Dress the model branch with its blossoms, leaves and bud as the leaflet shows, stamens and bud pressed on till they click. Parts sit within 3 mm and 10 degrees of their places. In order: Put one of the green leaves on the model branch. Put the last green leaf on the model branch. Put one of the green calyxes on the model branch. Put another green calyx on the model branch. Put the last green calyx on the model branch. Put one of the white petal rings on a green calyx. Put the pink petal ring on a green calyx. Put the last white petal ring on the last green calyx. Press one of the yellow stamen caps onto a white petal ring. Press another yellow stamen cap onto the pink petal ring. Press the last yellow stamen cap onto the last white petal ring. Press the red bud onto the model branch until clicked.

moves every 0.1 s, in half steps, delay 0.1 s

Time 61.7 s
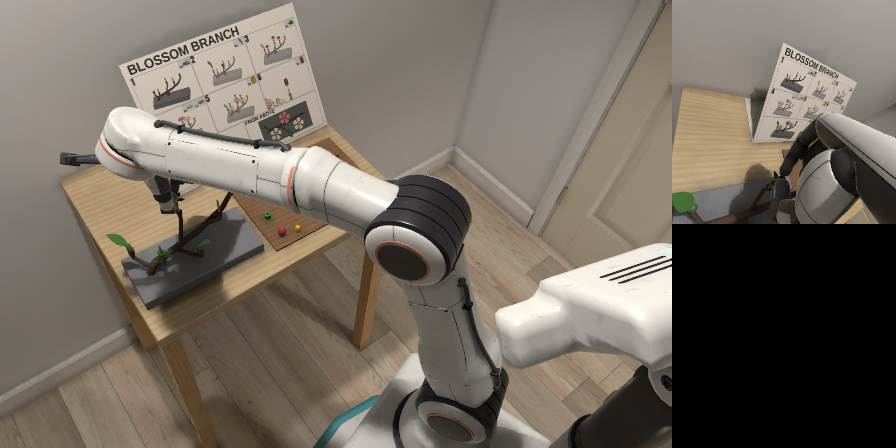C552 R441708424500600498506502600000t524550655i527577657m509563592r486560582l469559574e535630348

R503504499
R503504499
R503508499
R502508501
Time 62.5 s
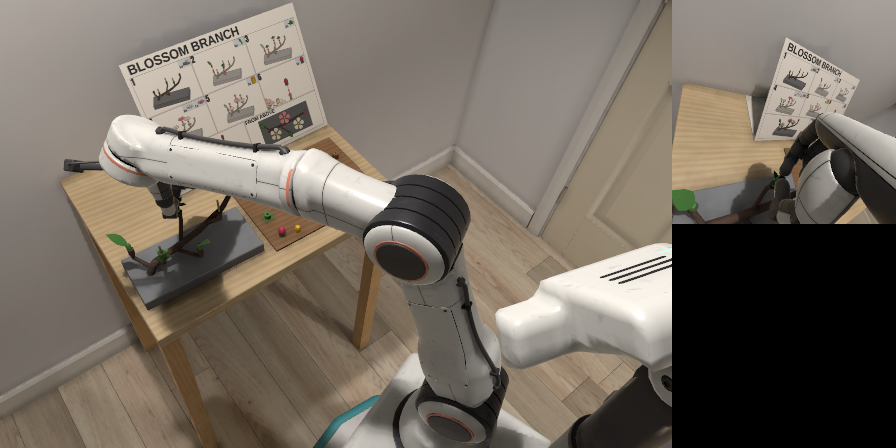C552 R441711424500600498506502600000t524550655i527577657m509563592r486560582l469559574e535630348

R503508499
R503508499
R502508501
R502508501
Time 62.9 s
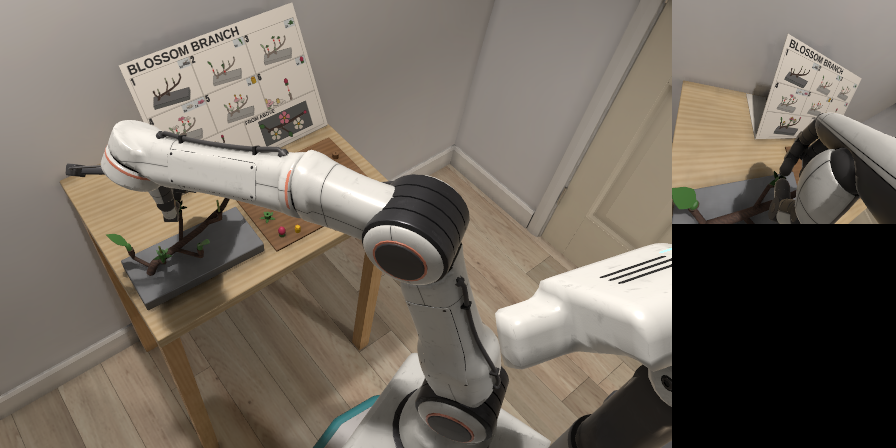C552 R441714424500600498506502600000t524550655i527577657m509563592r486560582l469559574e534630348

R502508501
R503506499
R503504499
R503502499
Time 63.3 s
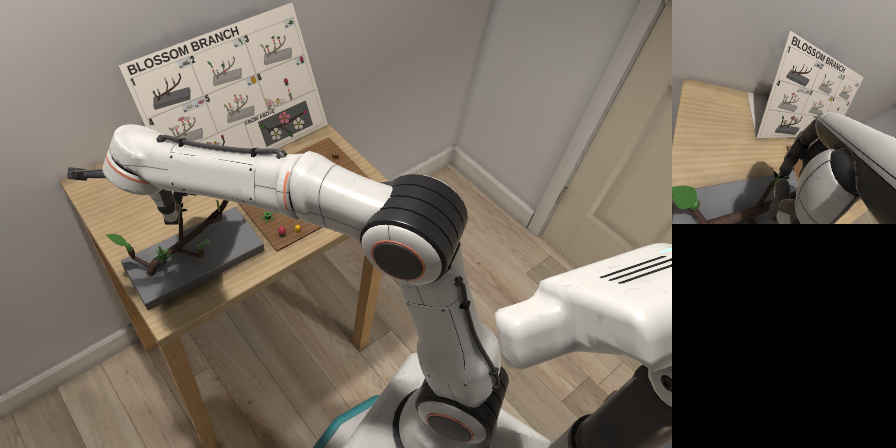C552 R441715424500600498506502600000t524550655i527577657m509563592r486560582l469559574e534630348

hold
hold
hold
Rt501503499i500498499
Rt499500500i500499500
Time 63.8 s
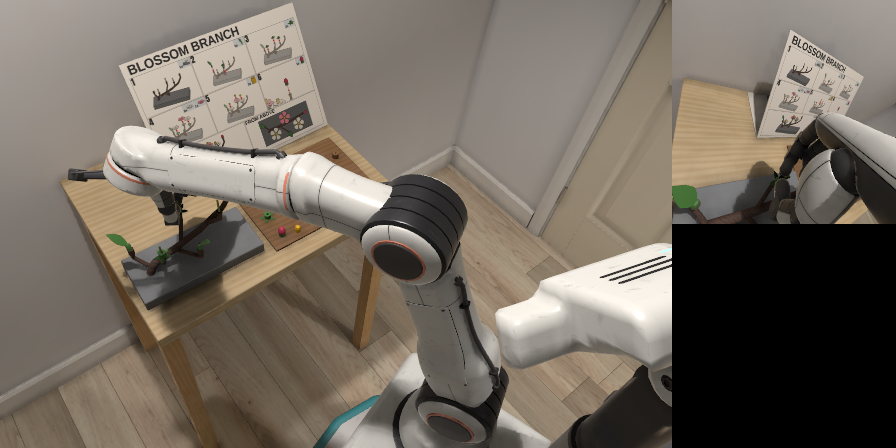C552 R441716424500600498506502600000t524550655i527577657m509563592r486560582l469559574e534630348

Rt500499500i500501500
R502496501t500498500i500502500
Rt500497500i500503500
R502494501t500493500i499510500m500498505r500499503l500500503
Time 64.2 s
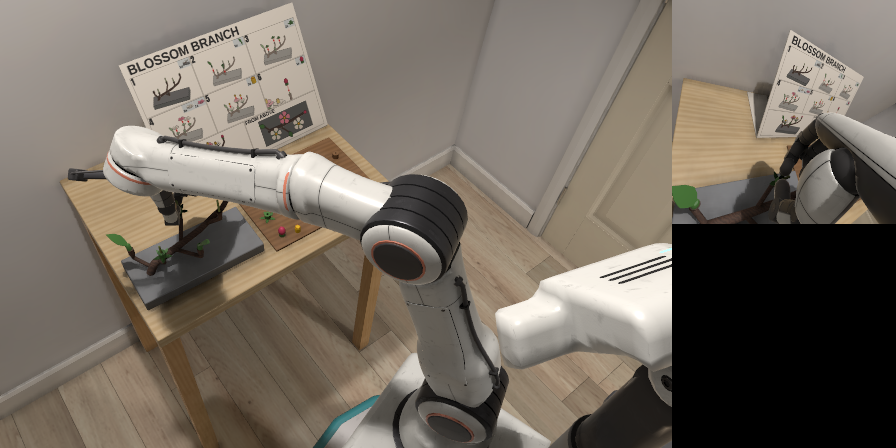C552 R441716424500600498506502600001t524549655i527578657m509563592r486560582l469559574e534630348

R503482499t500489502i498514500m500498509l500499505
R507468503500498500500t500493501m500499510r500498508
R528454515500490500500t500498500m500500507
R553448529499478502500m500500504r500499506l501497505
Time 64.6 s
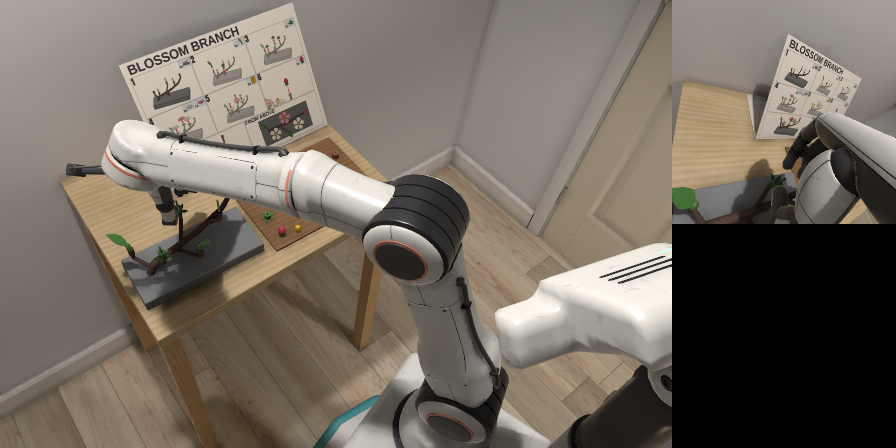C552 R442711425500600498505502600017t524539656i525593657m509561602r486557588l469558579e537629348

R579446545499462502500t500501499m500500502l501498504
R595452554499450502500m500500502r499500503l501498504
R592480550501446503500l500500502
R582512544501448503500r500500501
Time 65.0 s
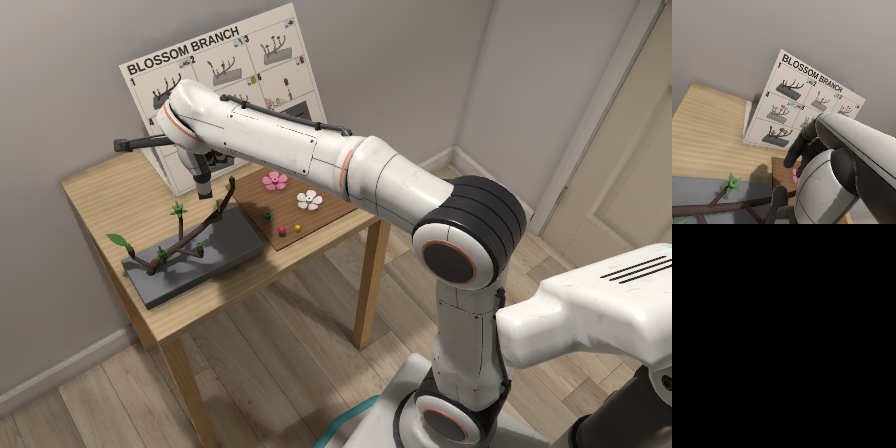C552 R459701434500600498474502596016t524540655i525593657m509561605r486557593l470555583e554625342

R562538534501454503500
R544552525501460503500
R536558518501462503500
R530564516501462503500
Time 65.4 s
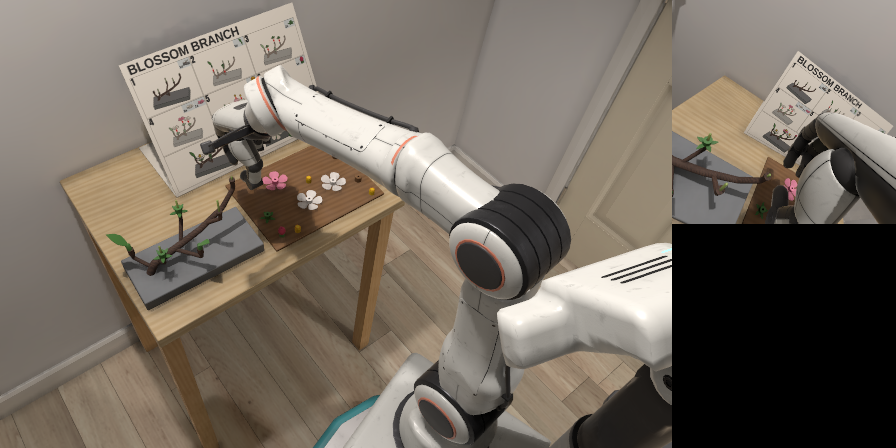C552 R470708441500600499445501583016t524540655i525593657m509561606r486557594l469555584e558624341

R527568514501464503500
R524570511499464502500
R522572510499464502500
R524578511501466503500
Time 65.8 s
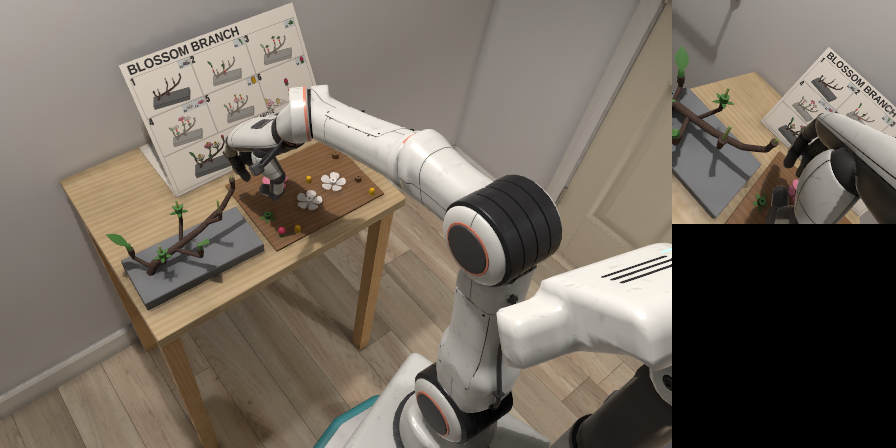C552 R476725444500600500421501561016t524540655i525593657m509561606r486557594l469555584e555625348

R524580511501470503500
R516564508499478502500
R507542503499490502500
R504518500
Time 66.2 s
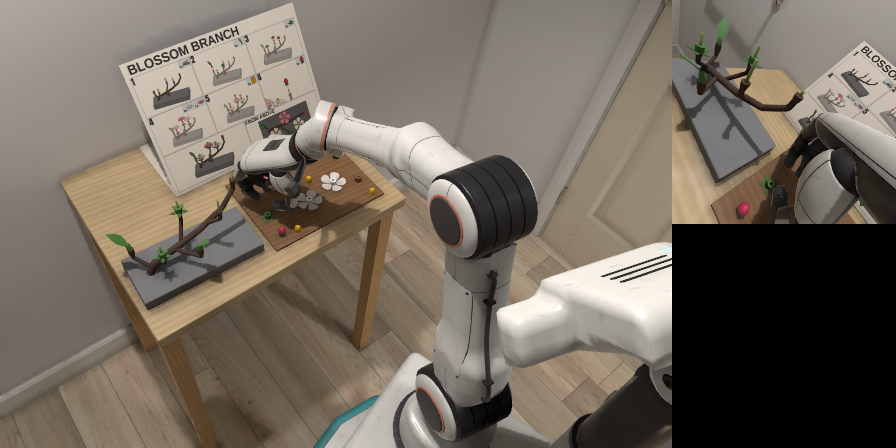C552 R480740447500600500410500545016t524540655i525593657m509561606r486557594l469555584e553627357

R503504499500500500500
R501498498
hold
hold
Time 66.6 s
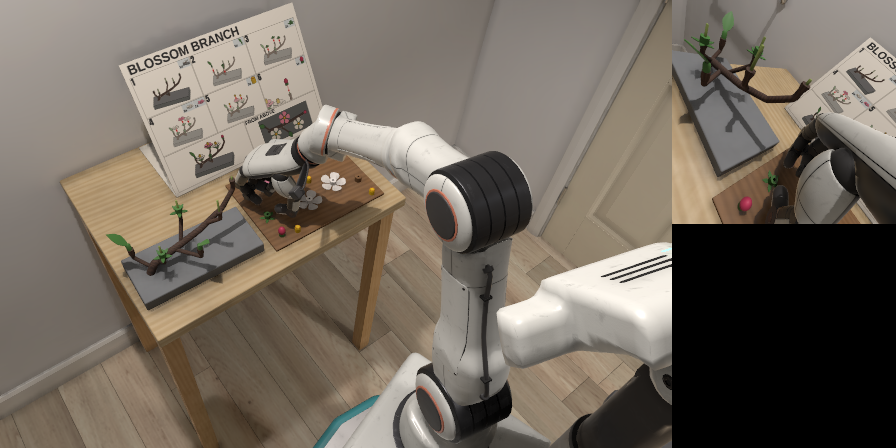C552 R480741447500600500410500544016t524540655i525593657m509561606r486557594l469555584e552627357

hold
hold
R499498497
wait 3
R498506499t500505500i500494500
R496516500
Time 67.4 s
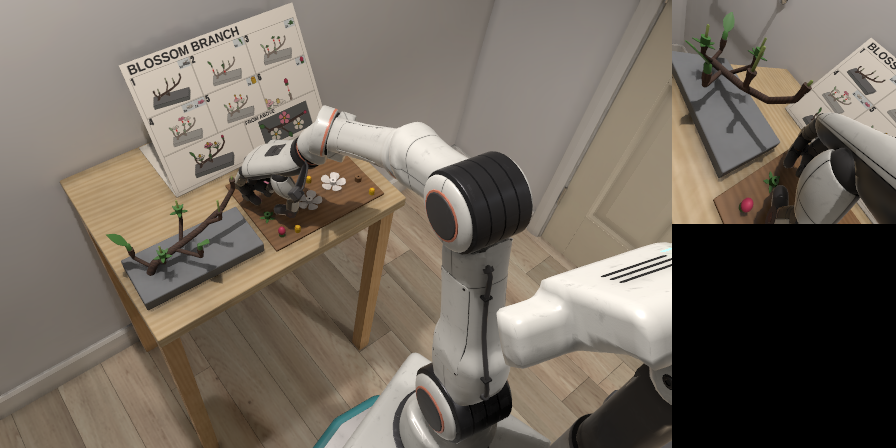C552 R480741447500600500410500544016t524540655i525593657m509561606r486557594l469555584e552627357

R496522499i500494500
R498520499t500502500i501494499
R500514500i501494500
R500508500t500502500i501494500
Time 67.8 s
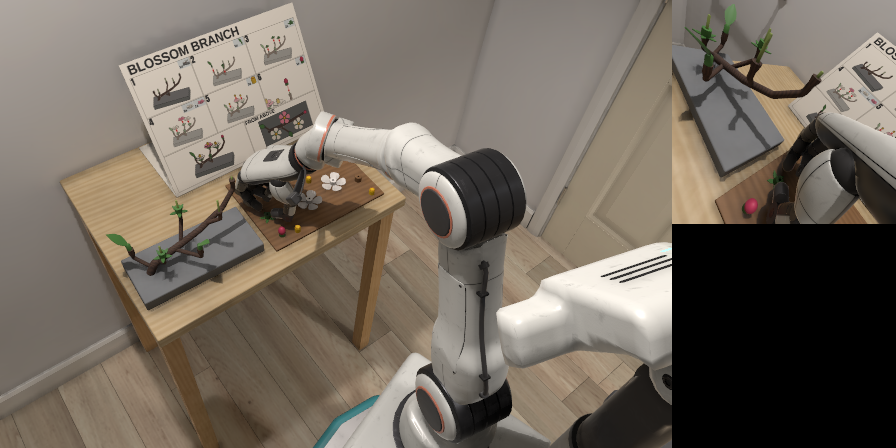C552 R479746447500600500410500544008t524545655i525586657m509561606r486557594l469555584e551628359

Rt500503500i500495500
R501500498t500504500i500494500
Rt500504500i500494500
Rt500504500i501494500
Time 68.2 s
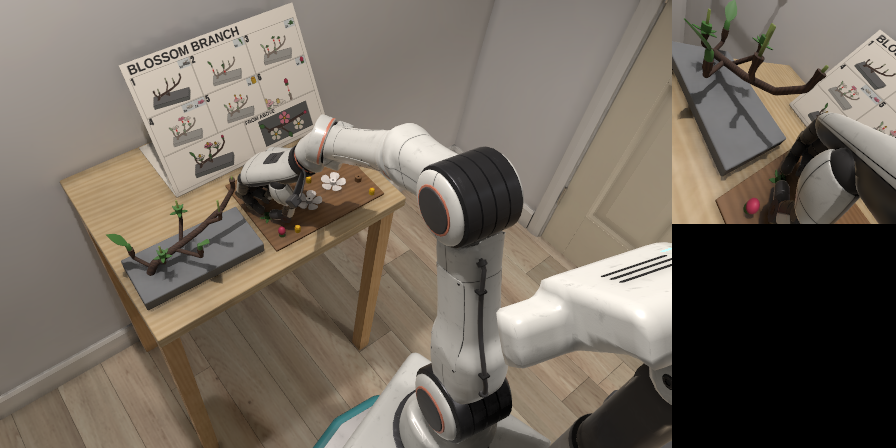C552 R479747447500600500410500544001t524548655i526580657m509561605r486557594l469555584e551628360

Rt500500499i500498499
Rt501503498i501497497m500501498r500500498l501501499
Ri501496497m500499495r500500496l501501496
Rt501505498i501496498m500499495r500500496
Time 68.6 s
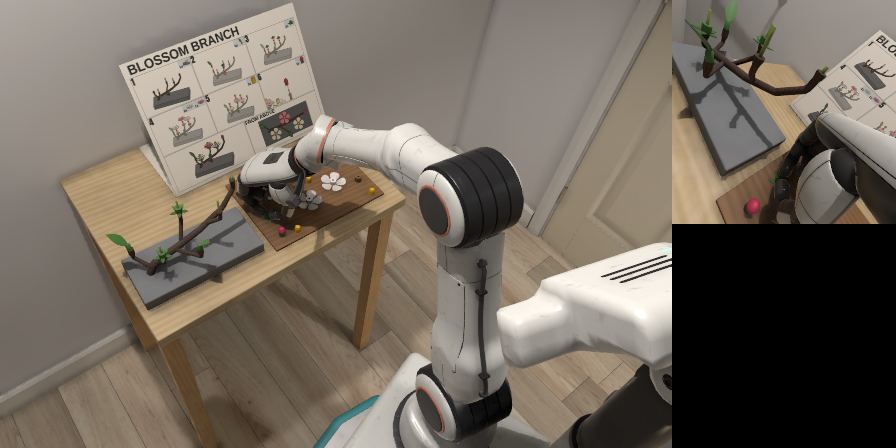C552 R479747447500600500410500544000t524549655i526577657m509561605r486557593l470555584e551628360

Rm500500495r500500496l501501496
Rm500500495r500500496l501501497
R503496499m500500496r500500496l500501497
R502484501m500500496r500501496l500501497
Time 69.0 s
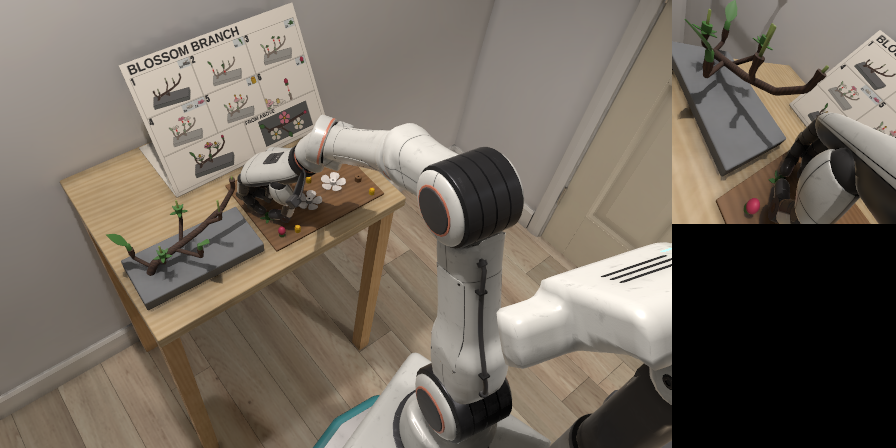C552 R479747447500600500410500544000t525549654i527577657m509561598r486557588l470557579e551628360

R500464500
R499436497500496500500m500501497r499501497l500501497
R498412495500490500500
R493390491500484500500m500502498r499502498
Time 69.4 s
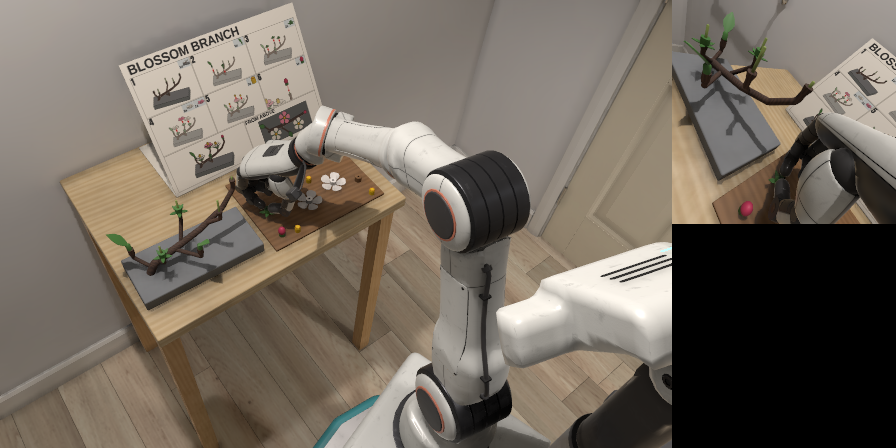C552 R479739447500600500410500543000t525549655i527577657m509562594r486558584l470558575e553627356

R489378485498480499500
R481376478499476497500
R472382468499476497500
R460404455498478499500
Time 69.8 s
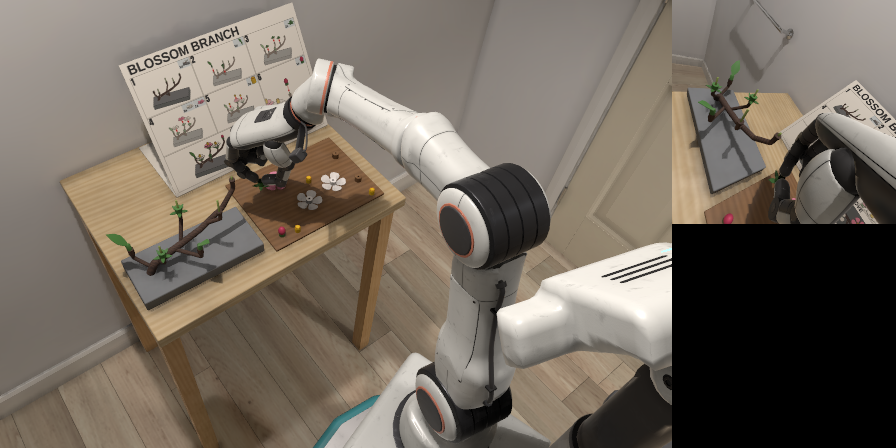C552 R476714444500600501405499530000t525549655i527577657m509563592r486559582l469559574e556625350

R451432445496480499500
R446466439496484499500
R448492441497488501500
R461508455497492501500
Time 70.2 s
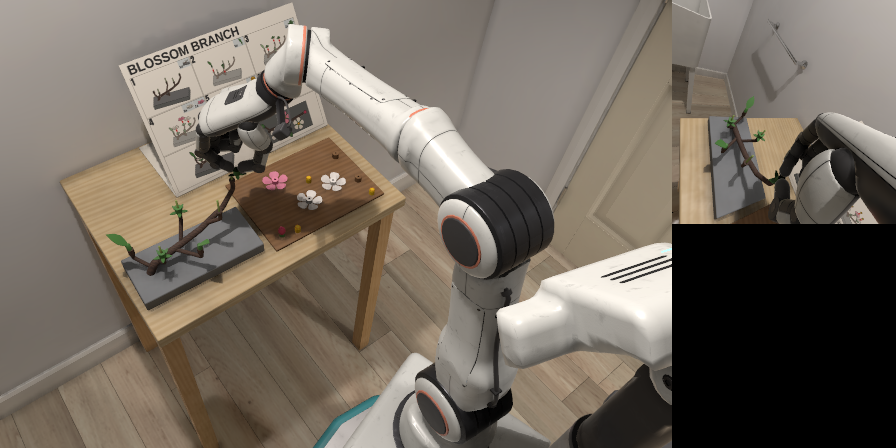C552 R466699432501600501401501515000t525549655i527577657m509563592r485559582l469559574e555625347

R480512475
R492508488499498502500
hold
hold
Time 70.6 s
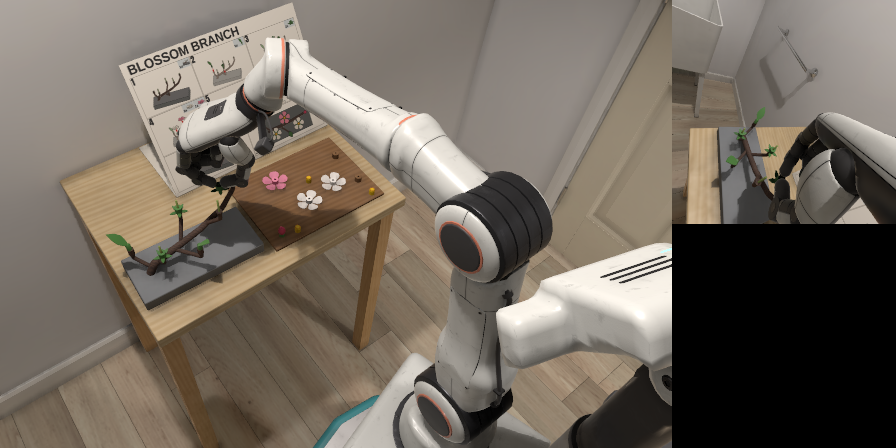C552 R460701426501600501401501511000t525549655i527577657m509563592r485559582l469559574e555625346

hold
hold
R500500496
R499500491500498500500
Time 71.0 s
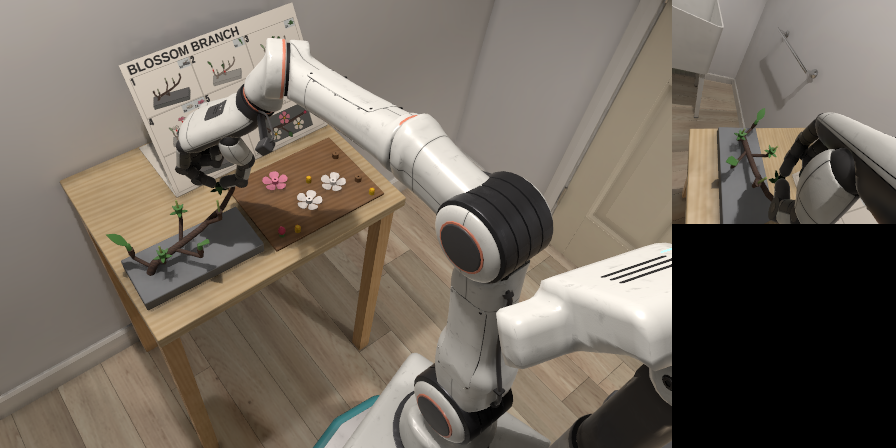C552 R460701426500600500401500511000t525549655i527577657m509563592r485559582l469559574e555625346

R500500489499496502500
R502502490499496502500
R502502490499496502500
R500502489499496502500
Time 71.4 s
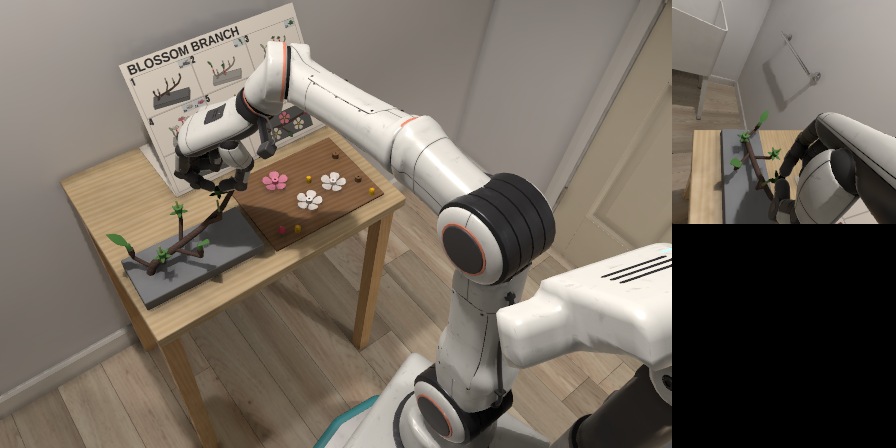C552 R460701423499600500400499508000t525549655i527577657m509563592r485559582l469559574e555625345

R499504491
R498504493500498500500
R500506494
R502508494
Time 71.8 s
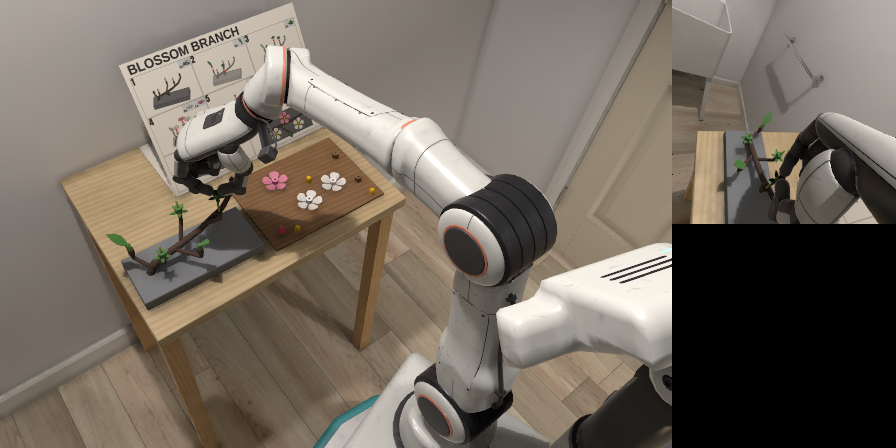C552 R459703422499600500400499507000t525549655i527577657m509563592r485559582l469559574e555625345

R501506498
R500502500
R500502500
R502502501
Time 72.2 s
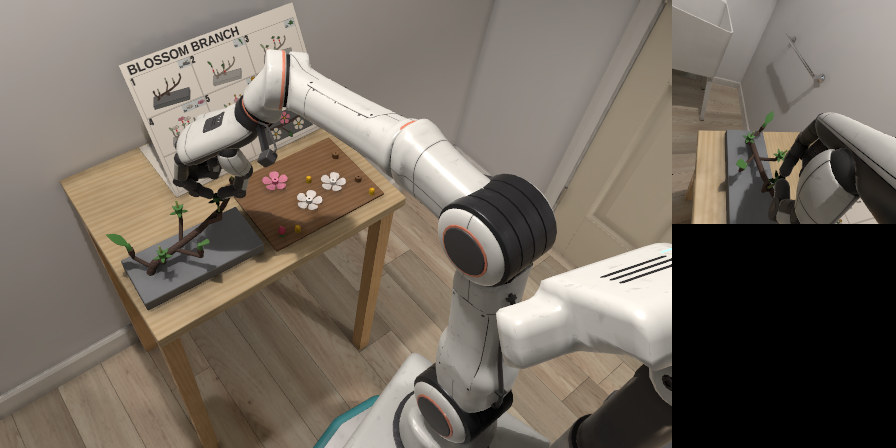C552 R459704422499600500400499507000t525549655i527577657m509563592r485559582l469559574e555625345

R502504501
R503504499
R501506498
R500508500
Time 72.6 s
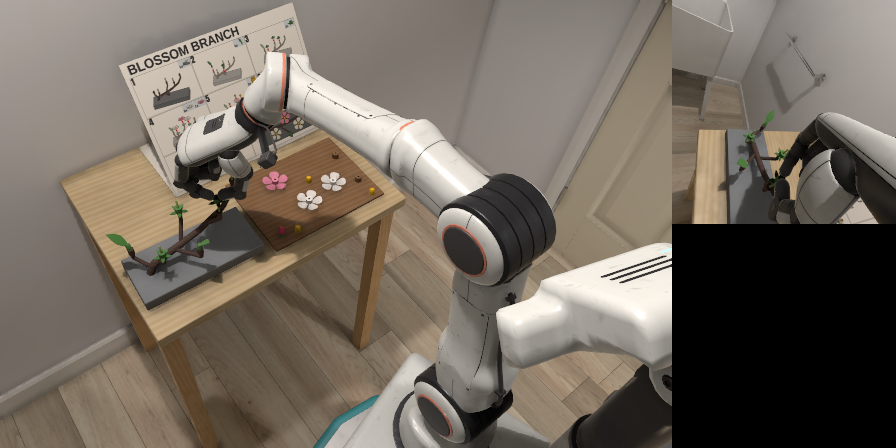C552 R459705422499600500400499507000t525549655i527577657m509563592r485559582l469559574e555625345

R502510501
R503510499
R501508498
R501508498
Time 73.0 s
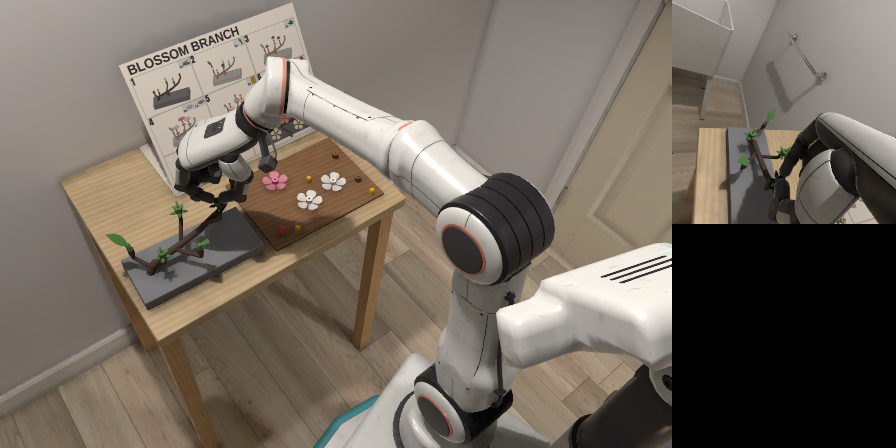C552 R459707422499600500400499507000t525549655i527577657m509563592r485559582l469559574e555625346

R503508499
R503508499
R500508500
R500508500
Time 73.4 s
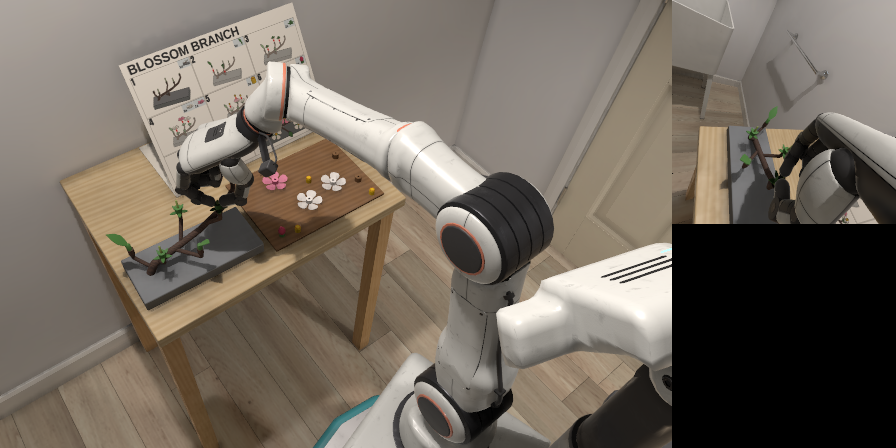C552 R459710422499600500400499507000t525549655i527577657m509563592r485559582l469559574e555625346

R503508499
R503508499
R500506500
R500504500
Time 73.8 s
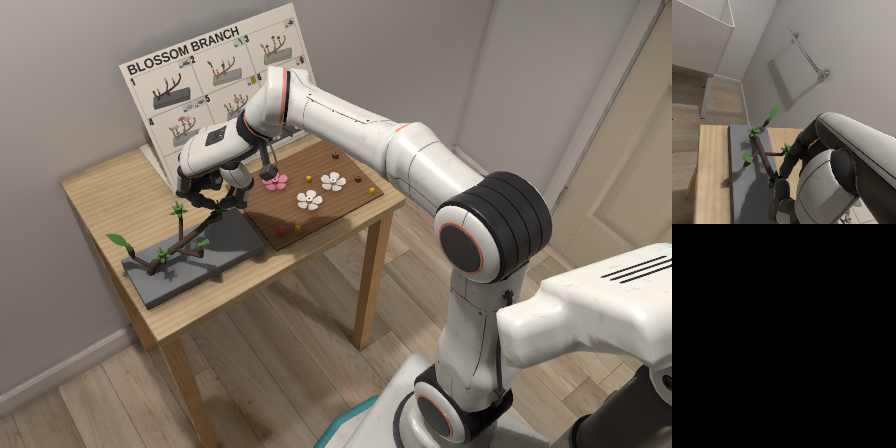C552 R459712422499600500400499507000t525549655i527577657m509563592r485559582l469559574e555625346

hold
R503500499
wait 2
Rt500504499i500497499
Rt500501500i500499500
Rt500499500i500501500
